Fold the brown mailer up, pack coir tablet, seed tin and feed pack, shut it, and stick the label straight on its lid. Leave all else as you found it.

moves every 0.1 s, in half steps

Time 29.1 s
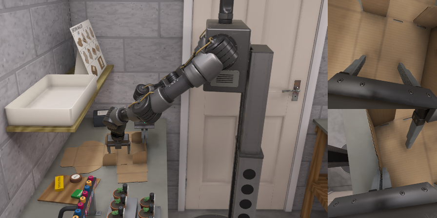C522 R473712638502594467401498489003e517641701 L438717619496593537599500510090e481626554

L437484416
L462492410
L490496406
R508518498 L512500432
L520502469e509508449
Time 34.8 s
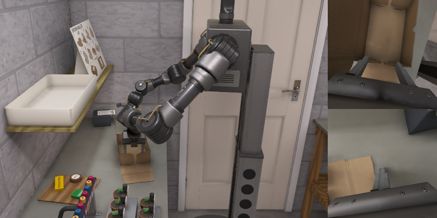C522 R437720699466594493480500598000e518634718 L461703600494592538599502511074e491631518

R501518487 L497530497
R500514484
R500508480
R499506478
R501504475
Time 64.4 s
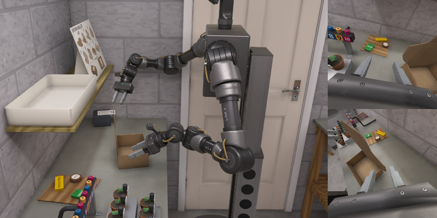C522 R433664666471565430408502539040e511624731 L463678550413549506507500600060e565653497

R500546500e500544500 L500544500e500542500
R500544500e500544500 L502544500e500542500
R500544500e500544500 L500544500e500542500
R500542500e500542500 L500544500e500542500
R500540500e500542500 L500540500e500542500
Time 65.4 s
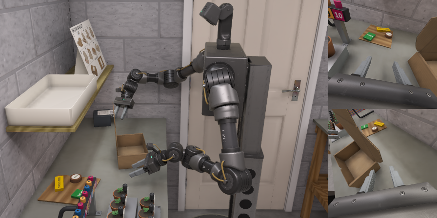C522 R433687666471565430408502539040e511646730 L463701550413549506507500600060e565676497

R500526500e498534502 L500526500e498540500
L500512500e500524500
Le500508500
L502500500
hold
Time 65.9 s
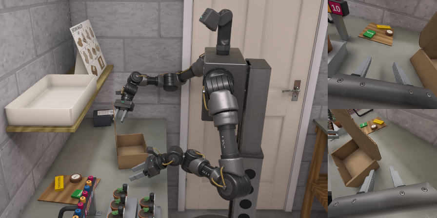C522 R433690666471565430408502539040e510651731 L463705550413548506507500600060e565681497

hold
hold
L445500502503502493514
L392500501507504486500
R498502500 L364498497507500484500
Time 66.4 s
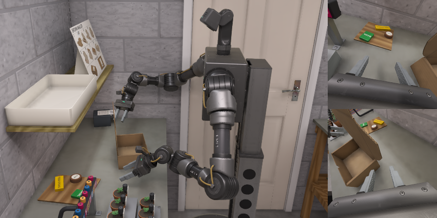C522 R433690666471565430408502539040e510651731 L449704551416553509508497600074e552679493

L364500497505496485500
L367500498501492485500
L371500500497490484500
L367504502493484479500
L371510508491478475500
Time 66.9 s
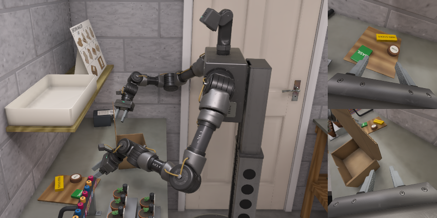C522 R433690666471565430408502539040e511651731 L414705550424565499497498600074e519676500

L386512523493468469500
L415510543498458464500
L459504564508448461500
L495500573515448464500
L511500551513466477500
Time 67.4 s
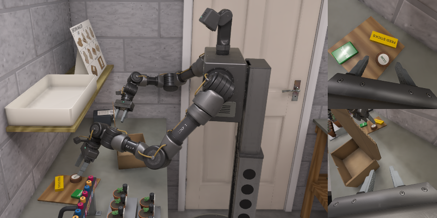C522 R433691666471565430408502539040e510651731 L400707564453586479459500591074e493673535

L508500519504486491500
hold
L500500498500500500500
L500500500
hold
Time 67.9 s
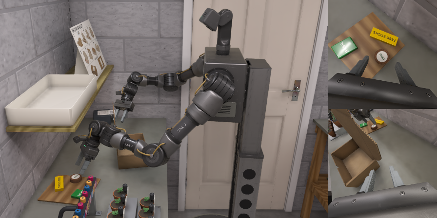C522 R433690666471565430408502539040e510651731 L400707565455587478457500590074e491672539

L493518495
L480548484
L475558481500500502494
L479544486
L489524494
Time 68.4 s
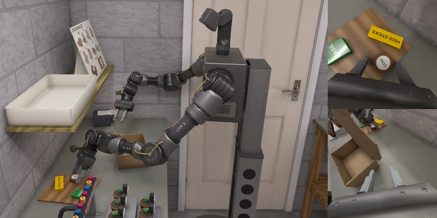C522 R433690666471565430408502539040e511651731 L396717562455586478457500590074e490671539

hold
hold
hold
L500500500500500500494
hold
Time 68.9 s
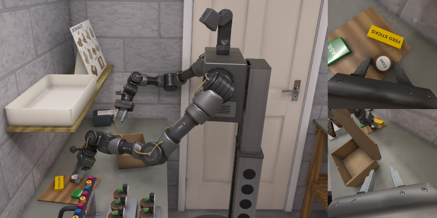C522 R433690666471565430408502539040e511651731 L395718562454586478457500590062e490671539

L500500500500500500494
hold
L500500500500500500494
hold
L500500500500500500494
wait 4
L498500498
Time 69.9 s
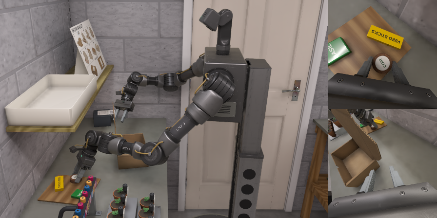C522 R433690666471565430408502539040e511651731 L395718562455586478457500590052e490671539

hold
hold
hold
L500480500
L504462499502504500500
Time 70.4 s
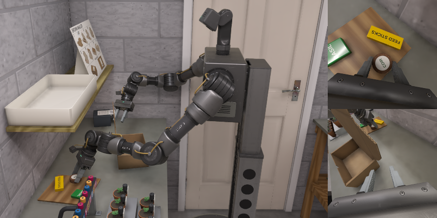C522 R433690666471565430408502539040e511651731 L395717561454586478457500590052e490671539

L520450489511524506500
L542448476518546515500e581562476
L572460466516556527500e618578476
L599476468512556538500
L616486479502548547500
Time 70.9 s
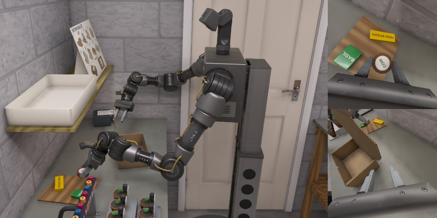C522 R433690666471565430408502539040e510651731 L409706556437578508494485599052e512686534

L624486495493542553500
L629482509489536554500
L630478515489530552500
L629474517487524546500
L624474526488518537500
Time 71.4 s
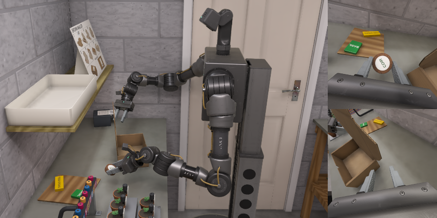C522 R433690666471565430408502539040e510651731 L441701557415546525528499596052e559691519

L595476559488514521500e613500557
L556480596490510502500
L521482622497506478500
L500482631504502460500
L490482631509502449500
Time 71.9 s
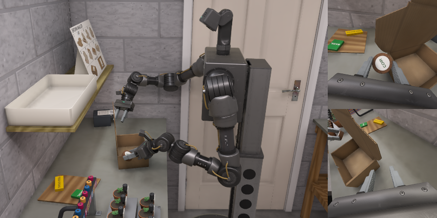C522 R433690666471565430408502539040e511651731 L455696581420552529535502594052e568695544

L488482634515502446500e368506588
L482488631514498452500e343498514
L474502624508496463500e350488498
L471532603496492462500e365474521
L475560583482484455500e378464549
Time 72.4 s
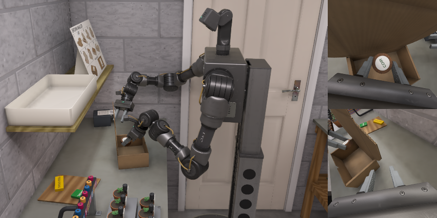C522 R433690665471566430408502539040e511651731 L449695613445577532529481594052e531693554

L473584565467476454500e375452548
L470594550458470460500e385444556
L479582525470478476500
L493562506488490490500
L501542496
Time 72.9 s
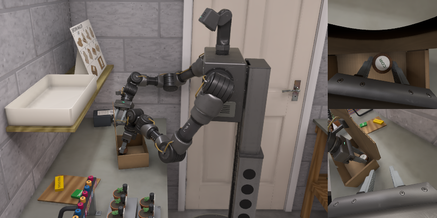C522 R433691666471565430408502539040e511651731 L443716625466594502508500600052e509683565

L503524495
L502512498
L500508500
hold
hold
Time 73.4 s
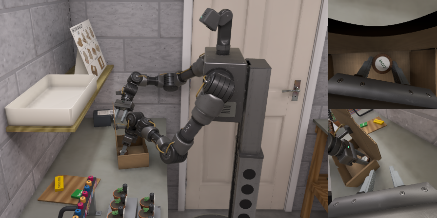C522 R433690666471565430408502539040e511651731 L444719625466594503508500600052e510684564

hold
L500500498500500500514
hold
L500498500
hold
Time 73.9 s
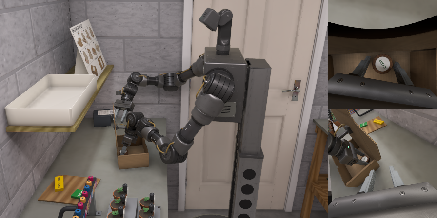C522 R433690666471565430408502539040e511651731 L444719624466594503508500600066e510684564

L500496500
L500492500
L503468497505508511500
L515426495516522533500
L526400480524526546500
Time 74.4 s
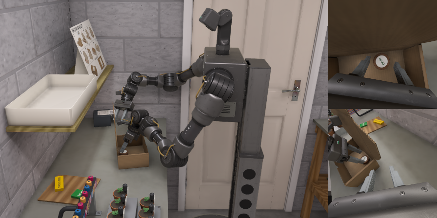C522 R433691666471565430408502539040e511651731 L445709624453587513518495598066e511685558

L529396455529518541500
L526422423524502525500
L519464389515482505500
L512500368506470490521
L507516355499464488500
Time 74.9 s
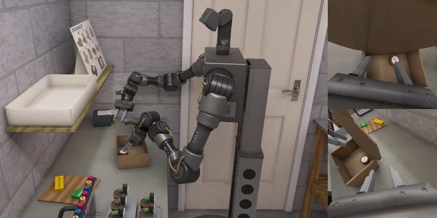C522 R433691666471565430408502539040e510651731 L451697598442579520509483598072e522689534

L502516350495466495500
L500514349490470502500
L502514350487476507500
L501510352485480514500
L486512362485480514500
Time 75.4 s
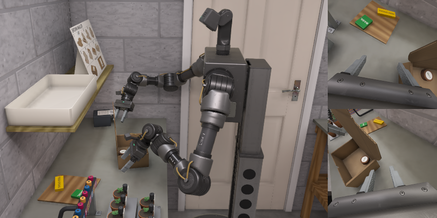C522 R433690666471565430408502539040e510651731 L451700560435576498487492599087e528681503

L451518371486474509500
L419524393488464503500
L396524416490452500500
L388520436495440497500
L399514459503432493500
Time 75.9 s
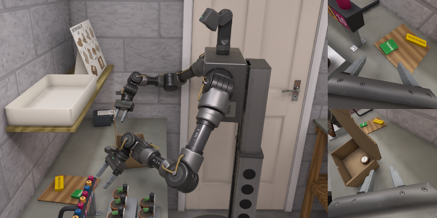C522 R433691666471565430408502539040e511651731 L428706536442574466448499585087e516672497

L416510481508428490500
L433504500514430489500
L443502512518430488500
L449502521521430485500
L462500523518444488500
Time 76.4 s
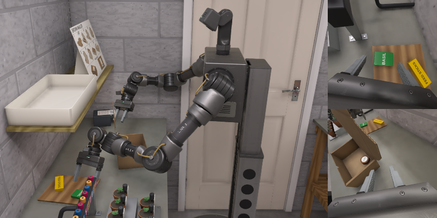C522 R433690666471565430408502539040e511651731 L411707536479585451407499538087e492670524

L483500516511470494500
L498500509
hold
hold
hold
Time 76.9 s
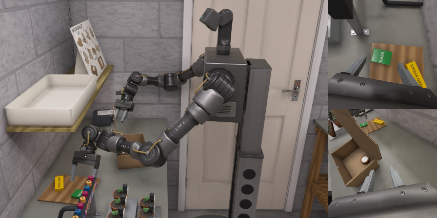C522 R433690666471565430408502539040e511651731 L410707537485587453405499530087e488667530

hold
hold
L500500502
hold
hold
hold
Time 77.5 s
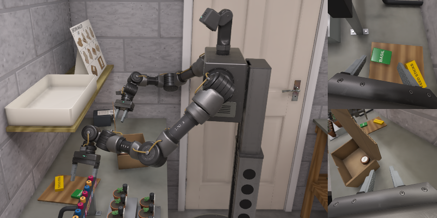C522 R433690666471565430408502539040e511651731 L410707538484587453405500530087e488667530

L497532486
L494560475500502500494
L494558475
L494534483
L498516490
